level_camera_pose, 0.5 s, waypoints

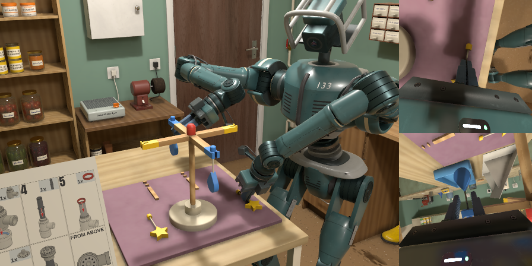R -72 405 1047, -81 51 -28, 33 1 -94, 26. L 136 610 1018, -25 87 43, 90 4 44, 2. Base. Camera 639, -1 36 93, 100 1 0
R482601512419551472533501406026 L534653504475587543590504544002 B500500500

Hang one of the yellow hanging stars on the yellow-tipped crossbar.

R485602516420553472532498405026 L536645505473584547590504544000
